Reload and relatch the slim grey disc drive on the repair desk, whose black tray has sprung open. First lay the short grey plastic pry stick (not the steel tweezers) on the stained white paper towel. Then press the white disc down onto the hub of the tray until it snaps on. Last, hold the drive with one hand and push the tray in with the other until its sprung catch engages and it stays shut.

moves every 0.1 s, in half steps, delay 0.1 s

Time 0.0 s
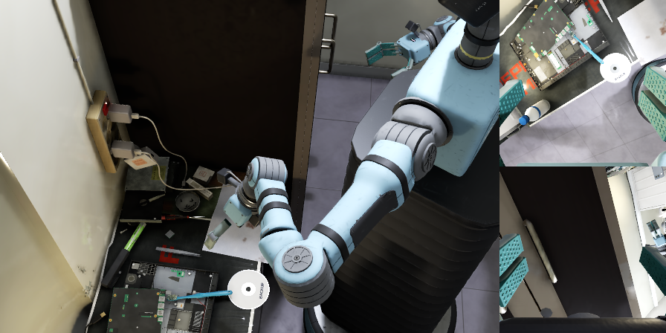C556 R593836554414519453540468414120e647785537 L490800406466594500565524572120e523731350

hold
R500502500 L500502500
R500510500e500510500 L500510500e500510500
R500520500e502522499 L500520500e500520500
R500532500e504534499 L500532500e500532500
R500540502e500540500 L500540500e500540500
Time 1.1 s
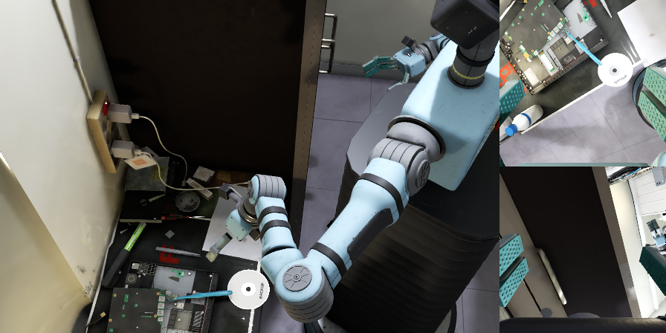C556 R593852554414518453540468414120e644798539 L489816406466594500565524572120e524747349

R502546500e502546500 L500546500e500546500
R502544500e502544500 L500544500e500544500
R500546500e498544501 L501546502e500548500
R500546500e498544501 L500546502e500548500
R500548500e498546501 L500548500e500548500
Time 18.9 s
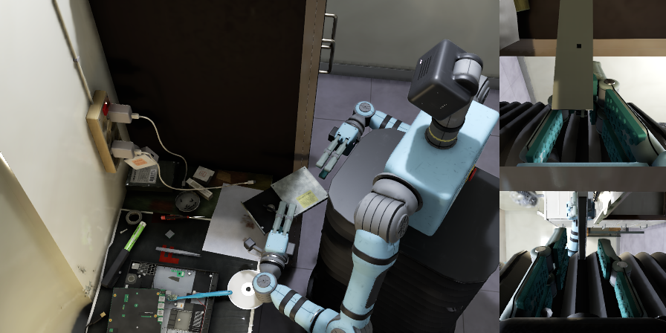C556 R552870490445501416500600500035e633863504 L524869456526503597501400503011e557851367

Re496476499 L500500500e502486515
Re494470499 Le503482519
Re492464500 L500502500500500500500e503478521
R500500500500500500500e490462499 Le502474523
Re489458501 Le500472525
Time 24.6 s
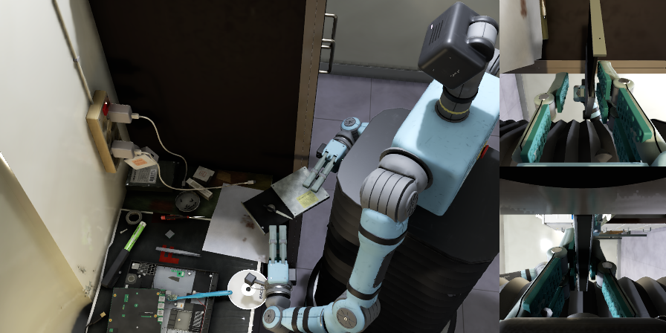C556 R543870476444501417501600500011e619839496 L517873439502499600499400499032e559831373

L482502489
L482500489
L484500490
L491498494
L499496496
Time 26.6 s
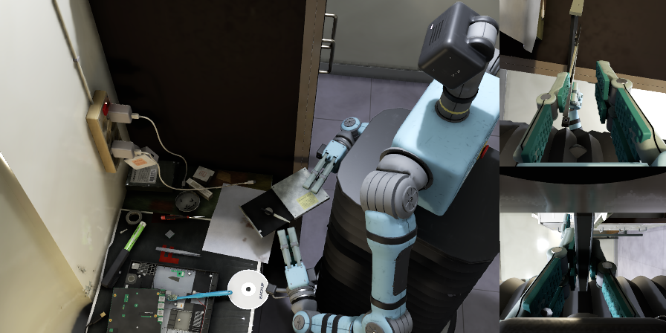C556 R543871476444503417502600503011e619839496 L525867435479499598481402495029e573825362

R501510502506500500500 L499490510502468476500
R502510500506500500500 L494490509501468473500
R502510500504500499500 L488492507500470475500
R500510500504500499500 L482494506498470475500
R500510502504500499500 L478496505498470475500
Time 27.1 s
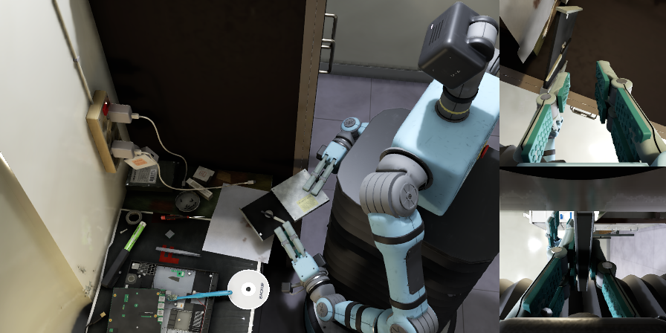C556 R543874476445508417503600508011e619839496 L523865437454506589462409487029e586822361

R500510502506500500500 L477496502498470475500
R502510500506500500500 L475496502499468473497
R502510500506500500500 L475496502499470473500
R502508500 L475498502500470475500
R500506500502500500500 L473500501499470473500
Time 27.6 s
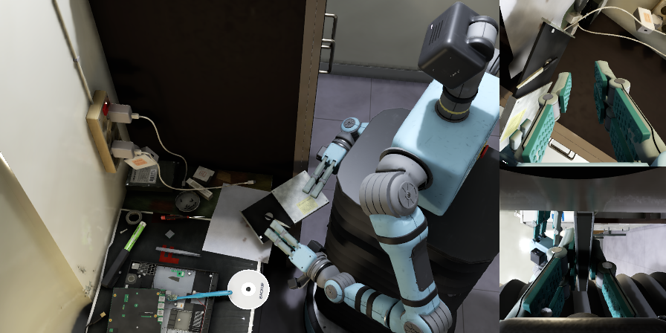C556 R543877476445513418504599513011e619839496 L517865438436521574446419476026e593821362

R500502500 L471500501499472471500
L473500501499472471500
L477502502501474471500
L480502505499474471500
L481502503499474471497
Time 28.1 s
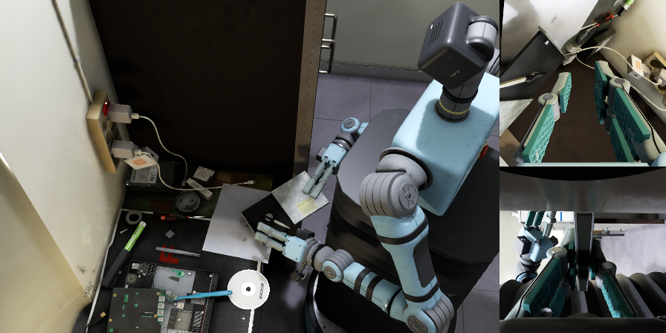C556 R543878476445514418504599514011e619839496 L510865438427539557435435461026e596823367

L483502504502474469500
L486504505502476468500
L490504508502478468500
L492504508502478468500
L496504509503478466500
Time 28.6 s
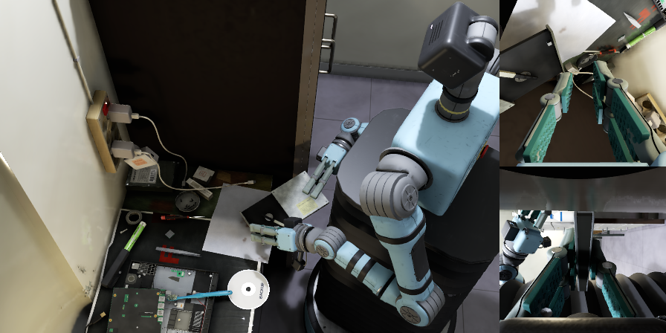C556 R543878476445514418504599514011e619839496 L507866439430558542429455445023e594829376

L499504510503480466500
L505504514503480466500
L507504514503480466500
L511504515503482466500
L514504516501482463500
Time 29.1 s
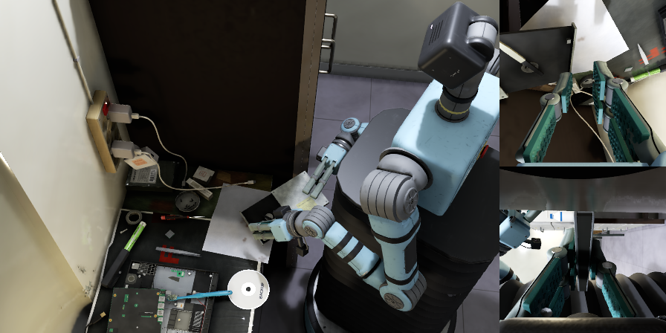C556 R543878476445514418504599514011e619839496 L507867442442575533430476433023e587835387

L518504517501482463500
L520504518501484463500
L525506517499484465500
L529506518499484463500
L530504518499484463500
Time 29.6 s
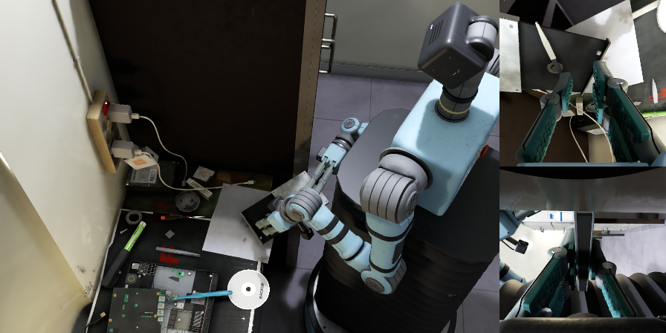C556 R543878476445514418504599514011e619839496 L513868447466590526439500421023e578839399

L532504519497486462500
L530504514496488468500
L524504510496492474500
hold
L504502501499498496500
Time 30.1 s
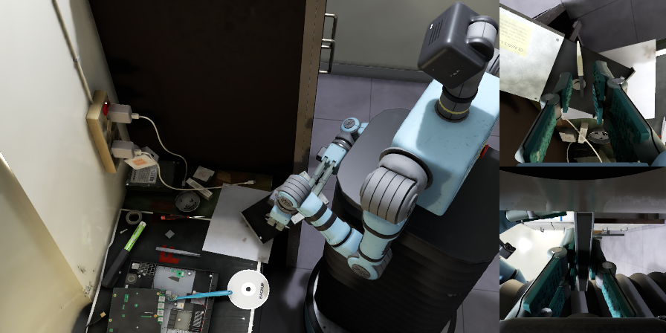C556 R543878476445514418504599514011e619839496 L520869450489597521449513415023e571840408

hold
hold
L500510502497500495500
L499520504495498488500
L499530506493498486500
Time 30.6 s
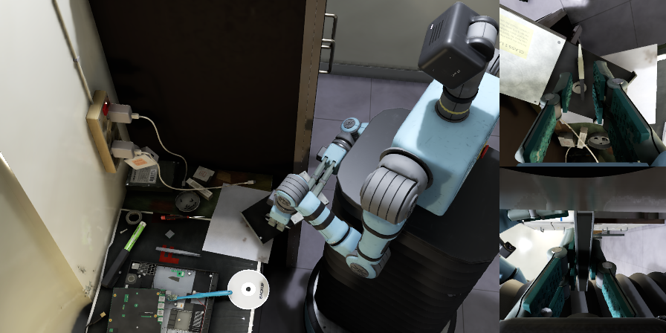C556 R543878476445514418504599514011e619839496 L520870451491598520451513414023e570840409

L499532506491498485500
L500528506493500488500
L501520504496500493500
L501512502
L500504500500500500500
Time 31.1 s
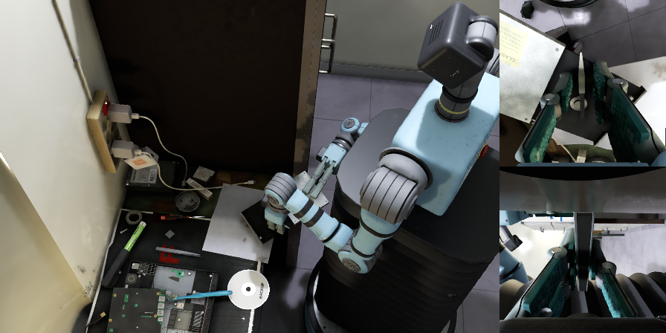C556 R543878476445514418504599514011e619839496 L520877452502599514453513413023e566840412

hold
hold
L500502500500500500490
L500502500500500500490
L500502500500500500490
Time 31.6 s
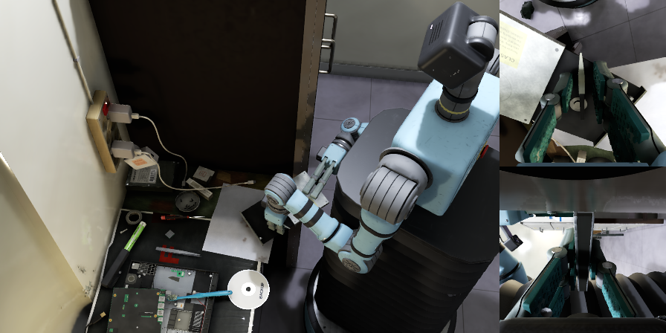C556 R543878476445514418504599514011e619839496 L520878452502599514453514413019e566840412

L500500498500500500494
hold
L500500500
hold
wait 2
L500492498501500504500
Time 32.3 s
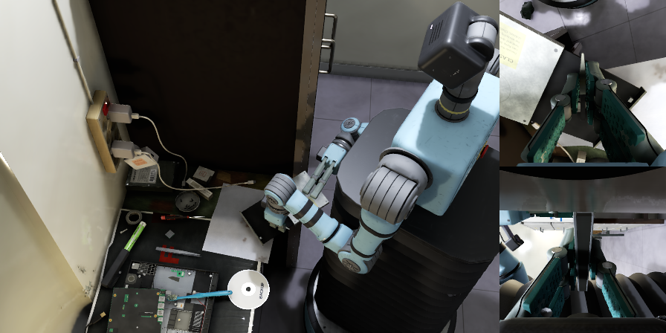C556 R543878476445514418504599514011e619839496 L520878452502599514453514413007e566840412

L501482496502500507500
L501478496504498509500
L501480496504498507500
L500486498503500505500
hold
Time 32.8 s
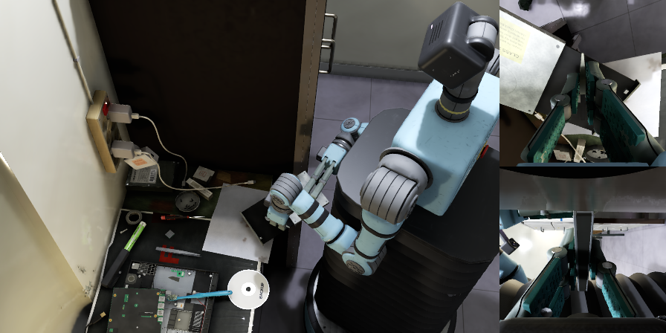C556 R543878476445514418504599514011e619839496 L520873451496598517453513413007e568840411

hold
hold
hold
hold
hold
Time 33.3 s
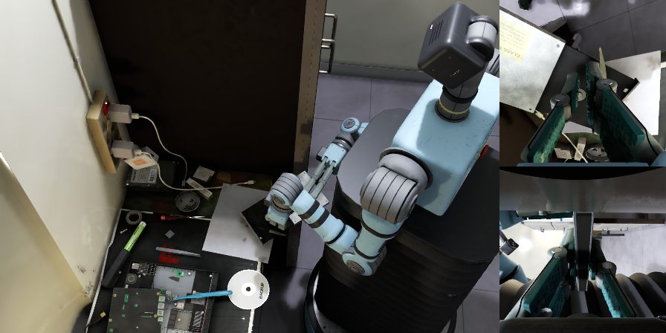C556 R543878476445514418504599514011e619839496 L520873451495598517452513413007e568840411

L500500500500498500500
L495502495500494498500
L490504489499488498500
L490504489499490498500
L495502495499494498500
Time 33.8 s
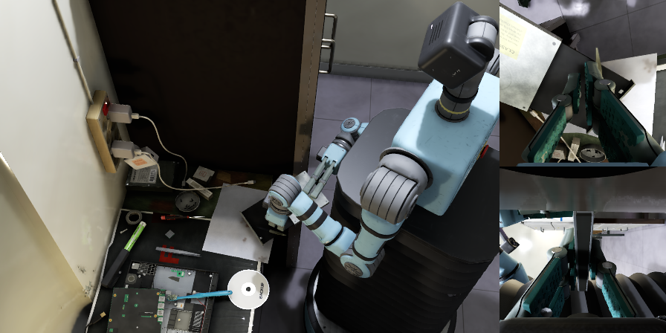C556 R543878476445514418504599514011e619839496 L519874450496599517456513411005e567840409

hold
hold
R500500500500500500500 L495502495499494498506
L490504489499488496512
L487504484499486496500
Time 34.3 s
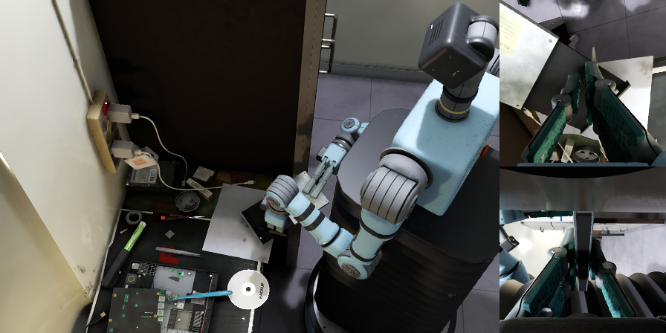C556 R543878476445514418504599514011e619839496 L517874449497599515461513409010e565840408

L487504486499488496500
L490506489499490496500
L495510495499494496500
L498512500499498496500
L500512502499500496500
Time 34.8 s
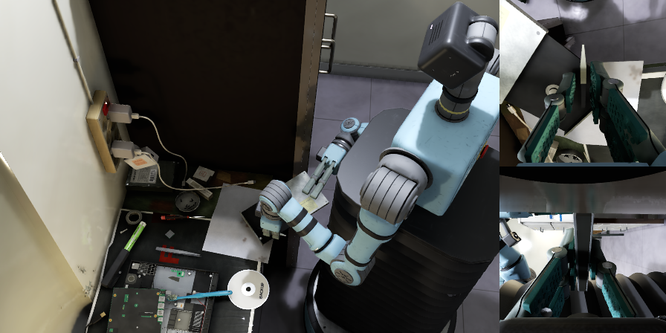C556 R543878476445514418504599514011e619839496 L515876446500599514470514406017e561840404

L500512502499500496500
L500512502499500498500
L502508500
hold
hold
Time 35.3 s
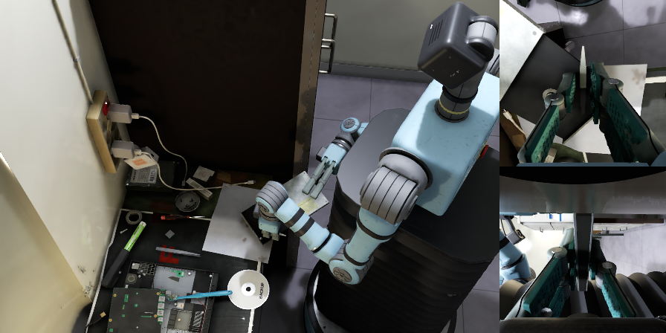C556 R543878476445515418505599514011e619839496 L515879447503599514470514406017e560840405

L500500500
L500500500500500500495
hold
hold
hold
L500500500500500500496
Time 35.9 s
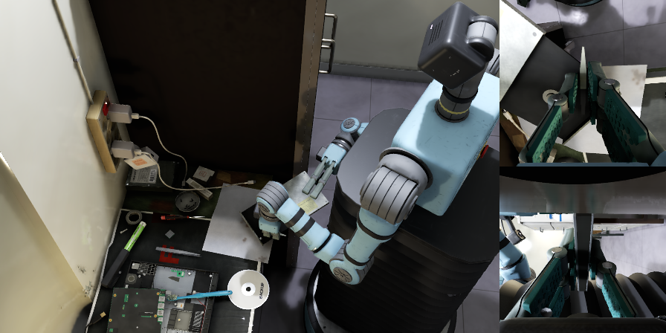C556 R543878476445514418504599514011e619839496 L515879447502599514470514406012e560840405

hold
hold
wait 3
L500496500
L500490500
L498488501500502502500
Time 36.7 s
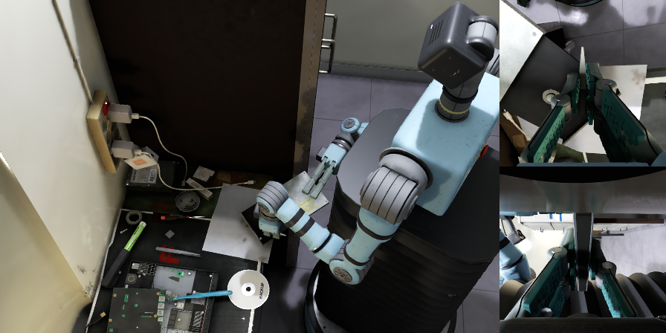C556 R543878476445514418504599514011e619839496 L515879447502599514470514406007e560840405

L497488505501500504500
L493488513501500504500
L490486516501500504500
L487486517501500504500
L487488517503500505500
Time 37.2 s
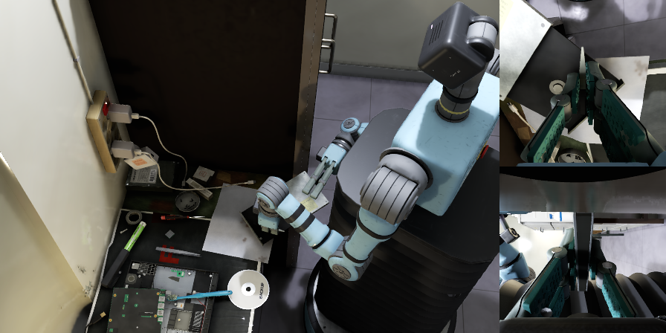C556 R543878476445514418504599514011e619839496 L514875449500599514469513406007e559840408

L493492513
hold
hold
hold
L487498495501498504500
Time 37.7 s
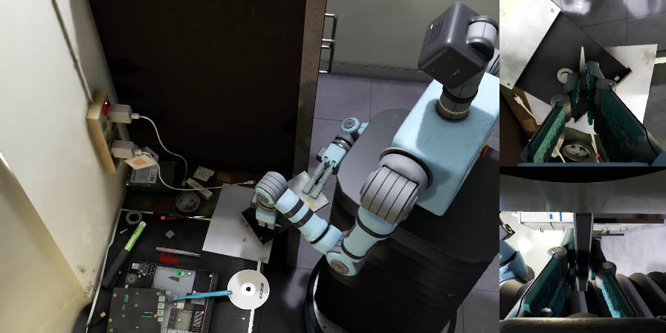C556 R543878476445514418504599514011e619839496 L512874451498599515469514406007e559839410

L470496488500496506500
L451494483500496508500
L438496482498496510500
L428498484492496508500
L427502486486496507500
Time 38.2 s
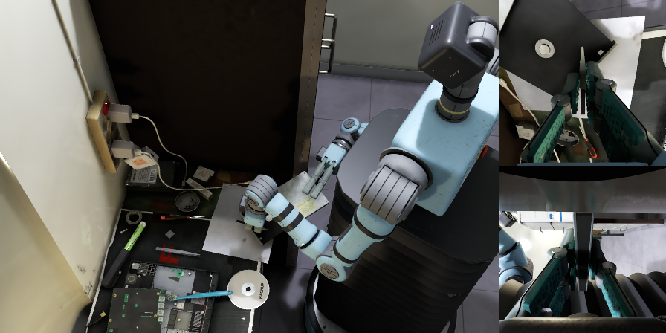C556 R543878476445514418504599514011e619839496 L501873448491599514471511405007e552838406

L431508489484496504500
L443516490487496503500
L462528495490496498500
L481542495492496492500
L494550499494496490500
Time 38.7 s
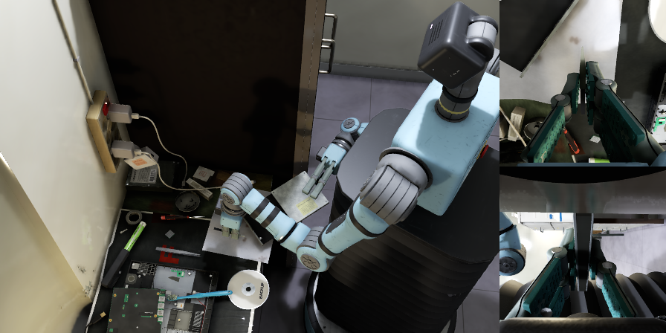C556 R543878476445514418504599514011e619839496 L487878445492600503474501403007e541834411

L502546500496496491500
L504534501
L502522500
hold
hold
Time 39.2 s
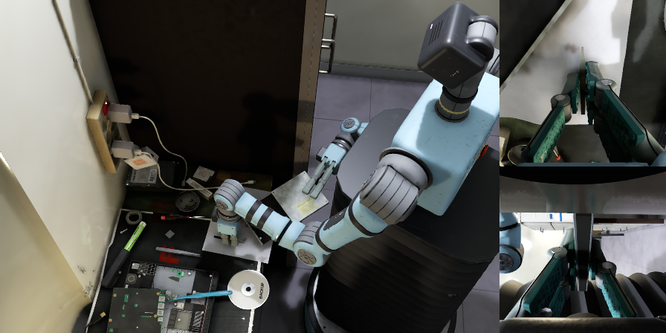C556 R543878476445514418504599514011e619839496 L486887445498600500476500403007e539833413

hold
L500500500500500500512
hold
hold
hold
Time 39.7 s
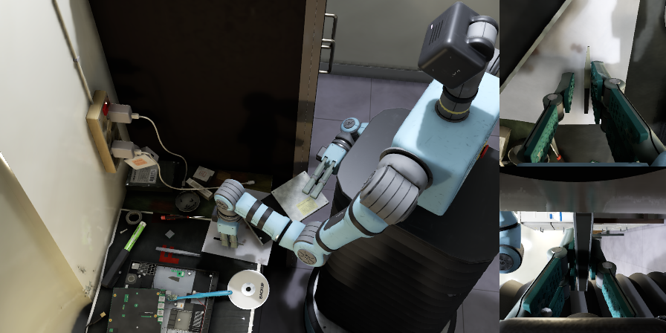C556 R543878476445514418504599514011e619839496 L486887445498600500476500403019e539833413

hold
hold
L500496500501500502500
L500486500502500507500
L500476500503500511500
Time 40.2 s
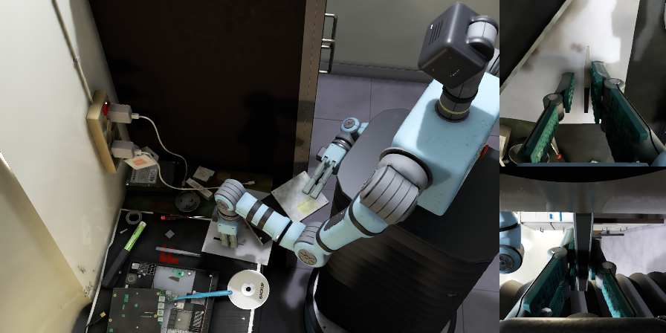C556 R543878476445514418504599514011e619839496 L486886445497600501476500403019e539833413

L500472500503500513500
L500474500501500511500
L498480500502502509500
L493488496504506509500
L484494492505512514500
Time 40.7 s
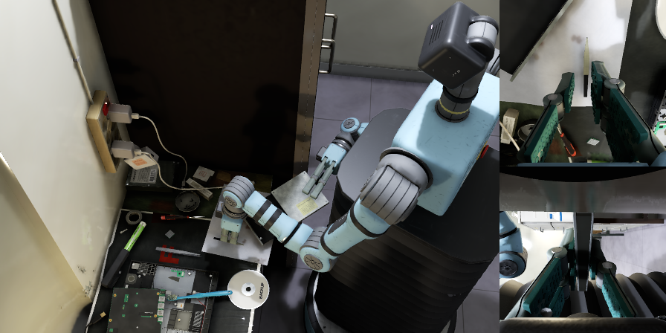C556 R543878476445514418504599514011e619839496 L486880445487599503476500403019e542835411

L476496490508518518500
L474496487510524525500
L476494488510526527500
L480494489509528529500
L484494492507528529500
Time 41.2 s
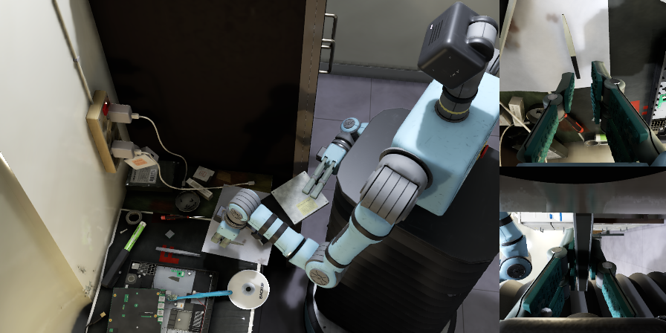C556 R543878476445514418504599514011e619839496 L480879442470594514458500409019e545836401

R500498500 L487494493507526529503
R500496500498500501500 L491492494507526529500
L495492495507528529500
R502494500498500501500 L499494496507528531500
R500494500498500501500 L503494495505526530500
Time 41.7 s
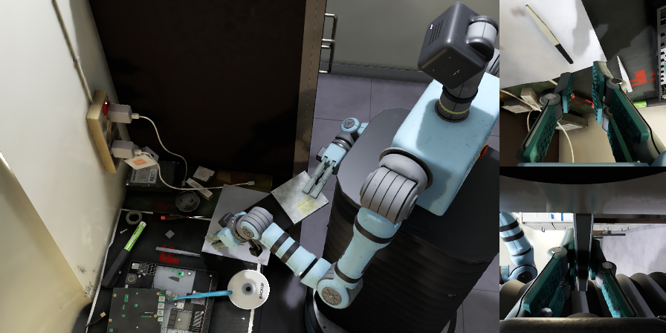C556 R543877476445513418504599513011e619839496 L478877441453583529438492422022e551836389

R500492498 L508494494505524530500
R500492498496500501500 L512494495505524530500
R500492500496500501500 L516496494504526532500
R500492500495500503500 L520494493504524532503
R500490500495500503500 L523494489504522532500
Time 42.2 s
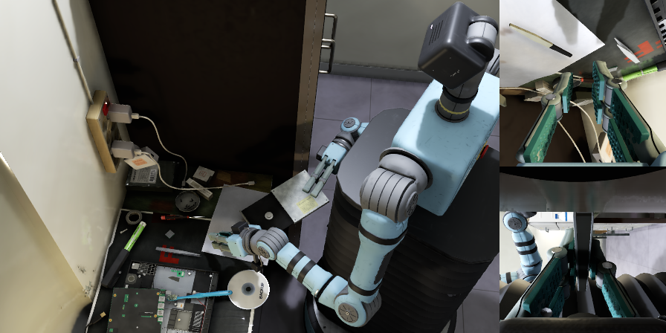C556 R543876476445511417504599511011e619839496 L480876440441569542427477435022e560833377

R500490500495500503500 L526494486504522534500
R500488500495500503500 L532496481501522535500
R500488498493500502500 L535498476501520535500
R500488498493500502500 L536500470501516535500
R500488500493500502500 L539500467499514537500
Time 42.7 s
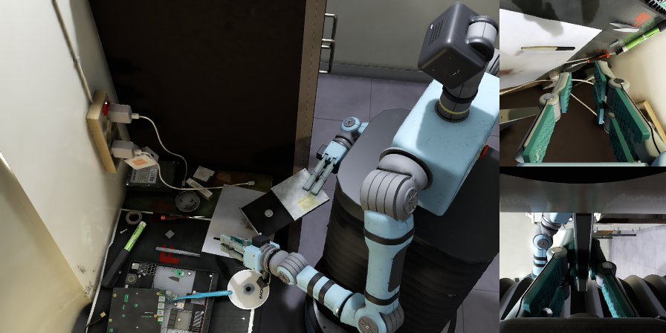C556 R543873476445506417502600506011e619839496 L488874435432547557426454450025e570829367

R500488500494500500500 L543500461497514536500
R500488500494500500500 L546502456497512536500
R499488498493500502500 L548502450495510538500
R499488498 L551506447492508539500
R500492500498500501500 L551508445491508537500
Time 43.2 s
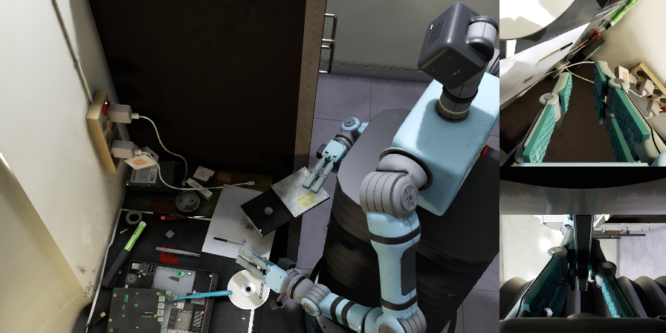C556 R543870475445501417501600500011e619839496 L500874424427526563441430460025e580823361

R500496500498500501500 L554512442491506537500
L555516440488504538500
L553520437484502537500
L548522440483500535500
L545526443481498534500
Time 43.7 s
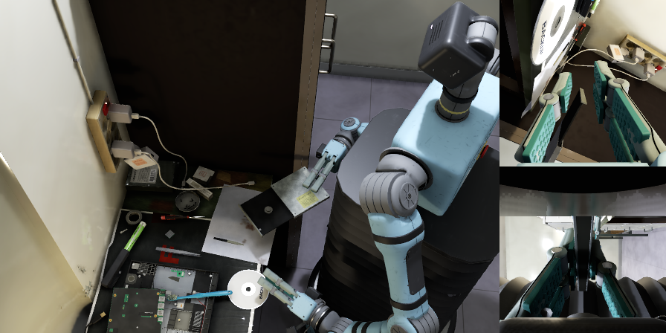C556 R543869475445500417501600500011e619839496 L514878408425509565465411472025e586821360

L538534448477496533500
L526540455476494531500
L508546467477490527500
L495548478476488523500
L484542492479486517500
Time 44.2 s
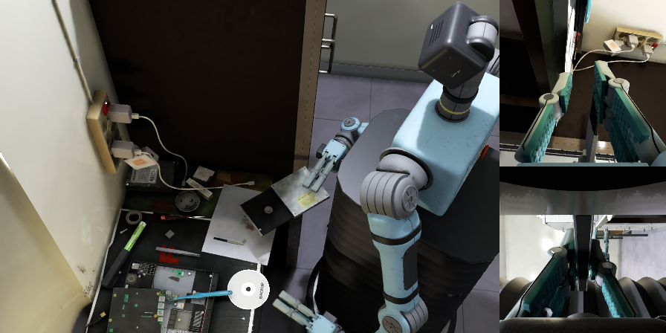C556 R543869475444500417501600500011e619839496 L521886396421499561493401490025e583828368

L477532500483488510500
L483520504
L491510502496498501500
hold
hold
